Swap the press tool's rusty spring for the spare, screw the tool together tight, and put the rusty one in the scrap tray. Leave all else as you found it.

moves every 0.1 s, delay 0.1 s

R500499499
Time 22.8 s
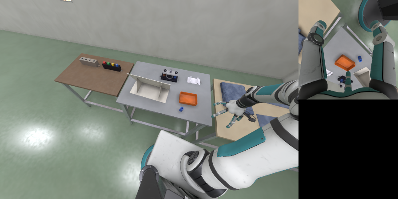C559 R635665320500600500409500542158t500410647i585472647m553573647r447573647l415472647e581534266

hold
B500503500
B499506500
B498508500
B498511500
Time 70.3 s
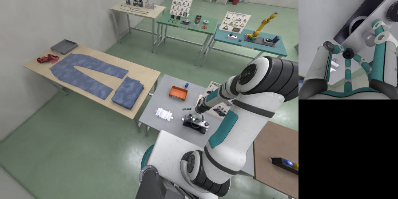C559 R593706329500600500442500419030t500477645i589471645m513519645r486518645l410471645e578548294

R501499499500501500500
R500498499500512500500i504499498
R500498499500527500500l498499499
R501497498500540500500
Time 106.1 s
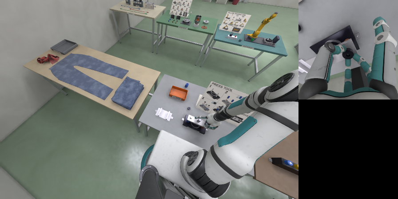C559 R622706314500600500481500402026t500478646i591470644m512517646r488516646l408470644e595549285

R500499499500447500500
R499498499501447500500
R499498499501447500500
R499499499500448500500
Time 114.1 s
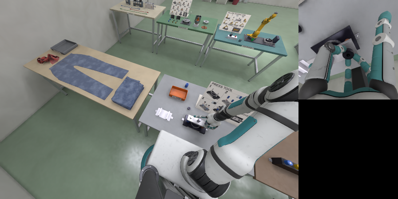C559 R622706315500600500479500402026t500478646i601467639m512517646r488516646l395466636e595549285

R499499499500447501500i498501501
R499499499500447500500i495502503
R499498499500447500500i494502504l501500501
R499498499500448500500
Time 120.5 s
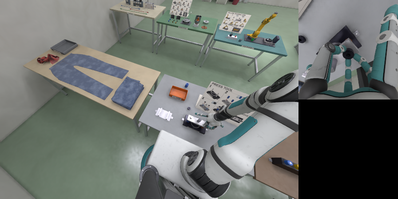C559 R622705315500600500451500413027t500478646i608465633m513518646r488517645l391464632e595549284

R499499499500469500500i494502504l506502505
R499498499500458500500t500512494i495502503r506494497l506502505
R499499499500451500500i497501502m495491495l504501503
R500499499500448500500i494502504r505493496
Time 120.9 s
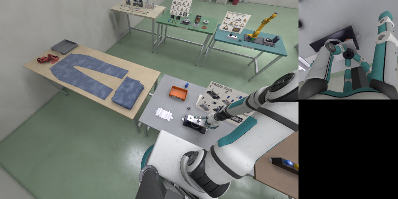C559 R622705315500600500488500401026t500479646i601467639m512518646r487517645l398467638e595549284

R500499499500448500500i493502504
R500499499500448500500i495502503
R499499499500447500500
R499499499500446500500i497501501
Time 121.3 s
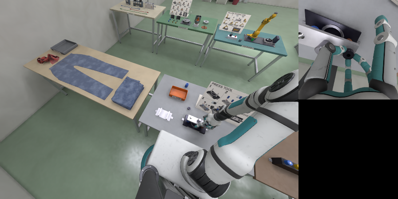C559 R622705315500600500560500420026t500479646i594469643m512518646r488517646l400467640e595549285

R499499499501445500500
R499499499500445501500
R499499499500445500500i497501501m495490495
R499499499500445500500
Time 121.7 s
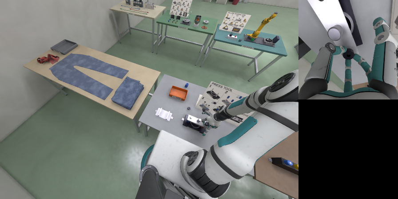C559 R622705315500600500599500488026t500480646i591470644m512518646r487517646l400467640e595549285

R499499499500446500500
R499499499500446501500
R499499499500445501500
R499499499500445500500m497489495r507492496
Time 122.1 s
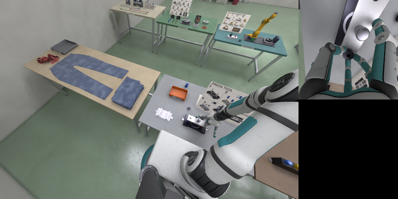C559 R622705315500600500578500563027t500480646i589471645m512519646r487517646l400467640e595549284

R499499499500446500500
R499499499500446500500
R499499499500446500500
R498499499500445500500
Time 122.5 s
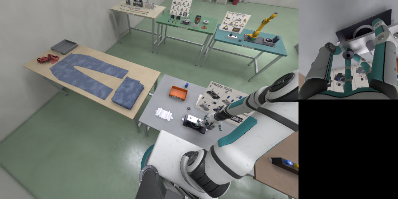C559 R622705315500600500509500600026t500479646i589471645m512518646r487517646l400467640e595549284

R498499499500445500500
R498499498500446500500
R499499498500446500500
R499499498499446500500
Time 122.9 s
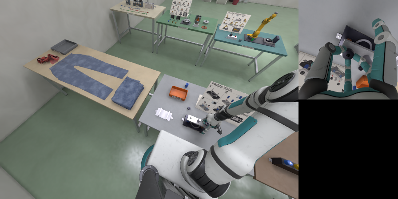C559 R622705315500600500434500576026t500479646i589471645m512517646r487516646l400467640e595549284

R499499498499447500500
R499499498500448500500
R499499498500448501500
R499499498500450500500t500507497m498494497r504496497
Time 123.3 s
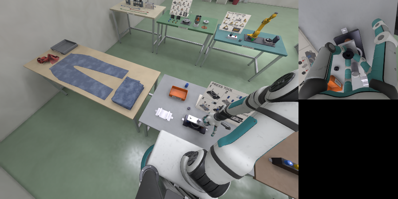C559 R622705315501600500400500507026t500479646i589471645m512517646r487516646l400467640e595549284

R499499498500457500500t500501500m499499500r501499500
R499499498500473500500t500499500m500501500r499500500
R500498498500502500500r499501500
R500498499500528500500t500500499m501501500
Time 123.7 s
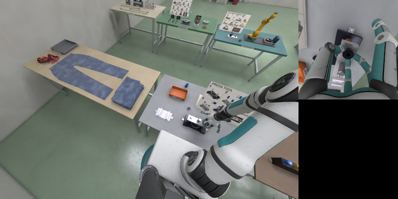C559 R622705315500600500413500450028t500477647i589471645m512518646r487516646l400467640e595549284

R500498499500544500500t500500499r500502500
R500498499500552500500t500498499i502499499m502503500r498503500l499500499
R500498499500554500500t500498499m502502500
R500499499500554500500t500498500
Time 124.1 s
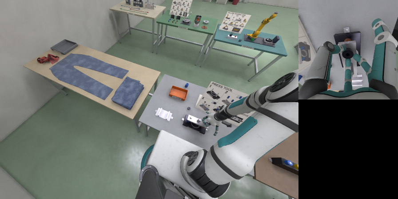C559 R622704314500600500400500503031t500476646i589471645m513519646r486519646l400467640e595548284

R500499499500554500500i510497494m501501500l495498497
R500499499500554500500i516495491m501501500r500501500l489496491
R500499499500554500500i514496491r500501500l491497493
R500500499500554500500i511496492l492498494
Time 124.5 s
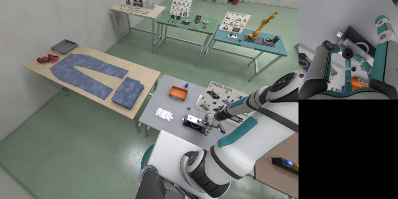C559 R622704314500600500433500574036t500474646i599468640m515521646r484521646l399467639e595548284

R500500499500554500500i505498495l493498494
R500499500500554500500i508497493
R500499499500555500500
R500499499500555500500l498499498
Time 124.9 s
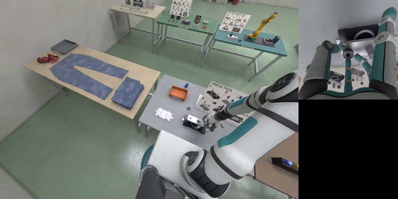C559 R622704314500600500506500600037t500474646i607465634m515521646r484521646l389464631e595548284

R500499499500554500500t500499500i503499497
R500499499500554500500l499500499
R500500499500554500500
R499500499500554500500
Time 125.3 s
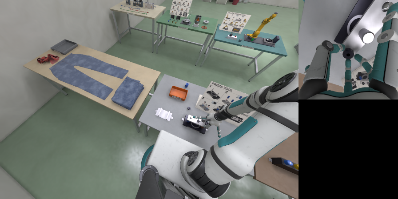C559 R622704315500600500576500565037t500473646i612464630m515521646r484521646l388463629e595548284

R500500499500554500500
R500501499500548500500t500503500m498497500r502497500
R500501499500541500500t500504500
R500501499500527499500t500504500m498497500r503497500
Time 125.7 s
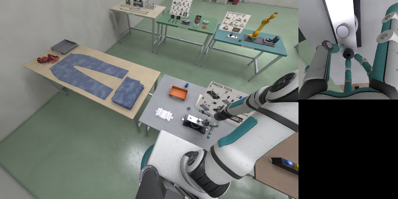C559 R622705315499600500600501494036t500473646i611464631m515521646r485521646l387463629e595549284

Rt500504500m497497500r503497500
Rt500499500m499500500r500499500
Rt500503498i501500499m498497498r502497498l502500502
Rt500508496i498501502m495494496r505493496l506502505
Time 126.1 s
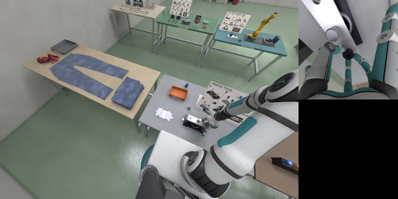C559 R622705315500600500596500471030t500477646i611464631m514519647r487519647l387463629e595549284

R499499499500490501500t500512494i495502505m493491494r507491494
R499499499500475501500t500510495i493502506l506502505
R499499499500461500500i493502506m494491495r507491495l506502505
R499498499501452500500i494502504r507492495l506502505
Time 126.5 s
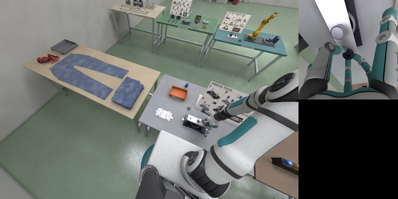C559 R622705315500600500600500495027t500479645i605466636m513518646r487517646l394465635e595549284

R499498499501448500500i496501503l506502504
R499498499500447500500i496501502r508492495l506502504
R499498499500446500500i496502503l506502504
R499499499500446500500i497501502l507502504
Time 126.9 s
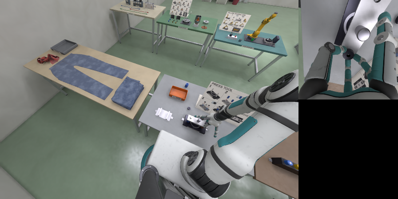C559 R622705315500600500576500565027t500479645i599468640m512518646r486517646l401468640e595549284

R499499499500446500500i496501502r509492495
R499498499500446500500i498500501
R499498499500446500500i498501501l504501502
R499499499500446500500i498501501
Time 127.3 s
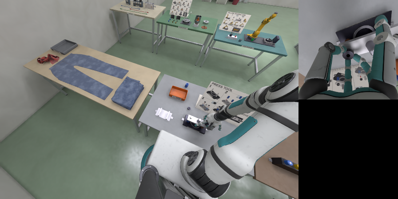C559 R622705314500600500507500600027t500479645i596469642m512518646r486517646l407470643e595549284

R499499499500446500500
R499498499500447500500i498501501l502501501
R499498499500447500500i498501501r509493495
R498499499500446500500
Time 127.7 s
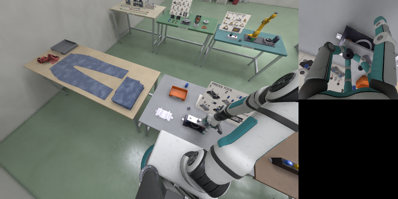C559 R622705315500600500434500575027t500479645i593470643m512518645r487517646l410470645e595549284

R499499498500446500500i498501501
R499499498500446500500
R499499498500446500500
R499499498500448500500t500510495i498500501
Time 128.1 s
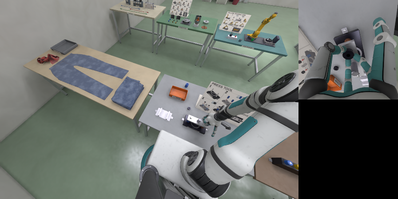C559 R622705315500600500400500505027t500479645i592471644m513517646r488517646l410471645e595549284

R499498498500455500500
R499497498500464500500
R499496498500480500500
R500496499
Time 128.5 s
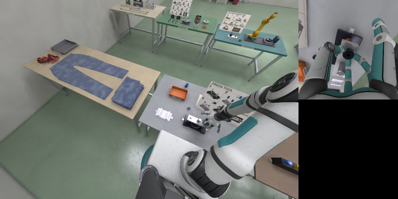C559 R622704314500600500415501447027t500479645i590471645m513517646r488517646l410471645e595548284

hold
hold
R500497499500500500500t500509496m494494497r507494496
R499493499t500510495m493493496r508493495
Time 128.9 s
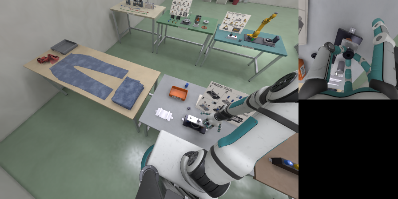C559 R622704315500600500416500446027t500479645i590471645m513517646r488517646l410471645e594548283

R500487498t500506497m495496497r505496496l501500500
R501477497500502500500m494495497r505496497
R504471495500507500500
R509474488500522500500t500507497r506495497
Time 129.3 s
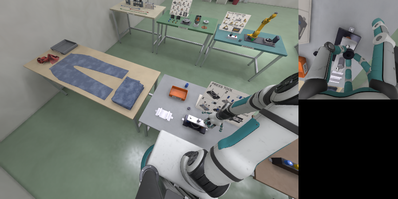C559 R623697314500600500415501448027t500479645i590471645m513518646r488518646l411471645e592544280

R515482480500538500500t500508496m493493496r506494496
R519491477500549500500t500509496m493492495r507493495
R520497477500552500500t500510496m492492495r507492495
R519499476499553501500t500510495
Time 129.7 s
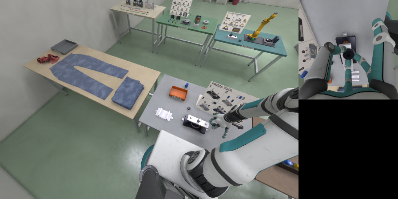C559 R629690307501600500400500503027t500479645i590471645m513518646r488518646l411471645e590540273

R518499476499553500500
R518500476500553500500
R518503477500553500500
R516510480500554500500
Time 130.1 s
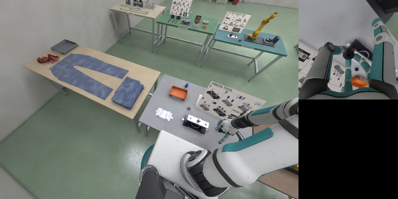C559 R637691297500600500431499573027t500479645i590471645m513518646r488517646l411471645e594540268

R512517484499554500500
R507523491499553500500
R502528496499551499500
R500533499500544499500
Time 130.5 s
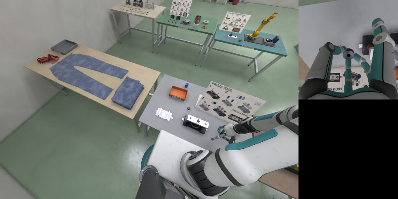C559 R642699292499600500503500600027t500479645i590471645m513518646r488517646l411471645e602544268

R499537499500534499500
R499542499500520500500
R499544499
R499539499
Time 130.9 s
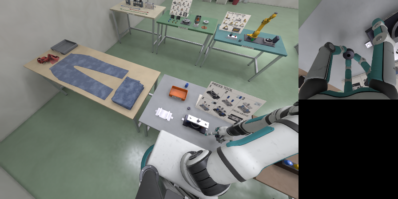C559 R642716291499600499544501590027t500479645i590471645m513518646r488517646l411471645e612555274

R500530499
R500520499
R499513499
hold
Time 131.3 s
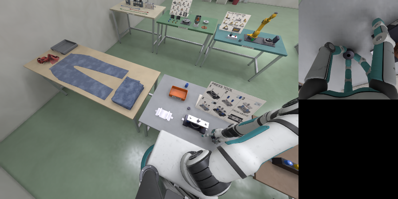C559 R641728291499600500543501590027t500479645i590471645m513518646r488517646l411471645e619567278

hold
R499499499m492491494r508493495
hold
hold
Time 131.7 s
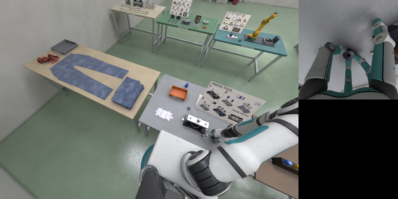C559 R642729291500600500543500590027t500479645i590471645m513518646r488518646l411471645e620568279

hold
Rt500505498m496496497r504497498
R500500500t500501500m500500501r500499500
Rt500499500m500501500r500501500
Rm500501500r500501500
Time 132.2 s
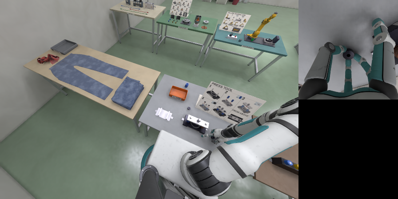C559 R642730291500600500543500590030t500478646i590471645m514519647r487518646l411471645e620568279

Rt500499499m500501499r500501499
R499500499m501501500r499501500
Rt500496500m503503500r497504500
R499498499t500496500m502503500r498503500
R499494499i505498497r498503500l494498497
R499488499t500498500i513496492m501502500l487496493
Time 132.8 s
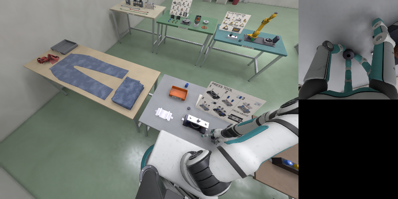C559 R642730291500600500543500590036t500474645i590471645m516521646r485521646l411471645e620568279

R499479499t500498501i513496492r499501501l487496492
R500470500i514496490l487496492
R500460500i511496491l489497492
R500453500i509497493r499501500l490497492
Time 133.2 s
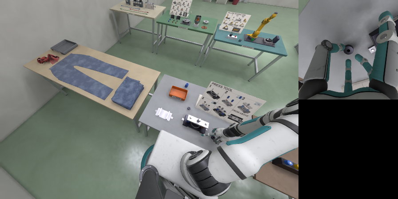C559 R641721291500600500543500590041t500472646i603466637m517523646r484523647l398467637e616561276

R499448499i506498495
R498448500l496499496
R492452506
R483459514i502500498l497499498
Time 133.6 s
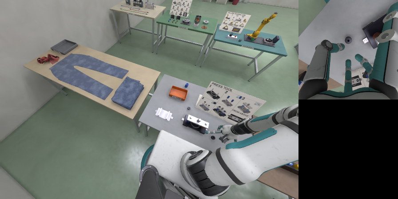C559 R641700292500600500543500590042t500471646i612464630m517523646r483524647l391465633e603546269

R472475524i503499497l498499498
R464490531l496499496
R460499535l497499497
R460500536
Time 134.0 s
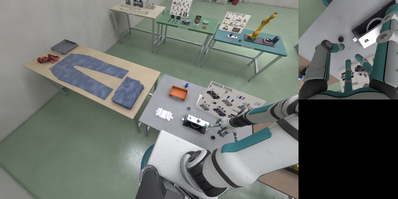C559 R631689301500600500543500590042t500471646i611464631m517523646r483524647l389464631e591539269

R460500535
R461502533
R467513527
R476525520
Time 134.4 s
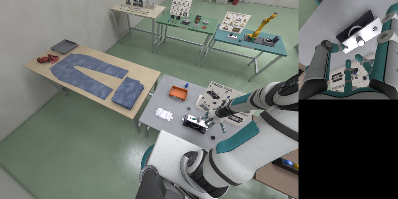C559 R614689316500600499543501590042t500471646i611464631m517523646r483524647l387464629e583538276

R488530511
R496528504t500501500i501500499m499499500r501499500
R500521499t500505500m497496500r503496500
R500513498t500508500m495494500r505493500
